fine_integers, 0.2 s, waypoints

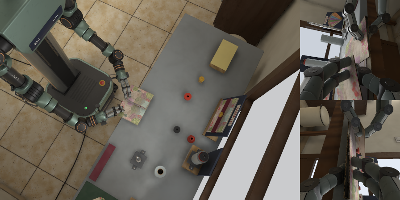R 502 -82 761, 61 79 -8, 4 6 100, 0, tips 0 -8 145, 12 8 146, -12 9 146. L 494 3 787, 72 -68 -14, -23 -3 -97, 0, tips 0 8 145, 12 -5 146, -12 -6 146. Base. Camera 814 -322 2189, -13 25 -96, 87 49 1
50157,-8201,76140,6528,19213,17761,0,0,-832,14484,1151,772,14609,-1152,940,14594,49372,259,78683,-10057,18561,-17363,0,0,792,14546,1151,-489,14648,-1152,-615,14603,0,0,0

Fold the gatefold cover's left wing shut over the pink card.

50152,-7656,76224,6519,19246,17830,0,0,1798,12807,1151,-1233,13607,-1151,-1141,13624,49430,-162,78685,-10002,18566,-17430,0,0,-1994,12791,1151,1803,13438,-1151,1364,13527,15,-25,1
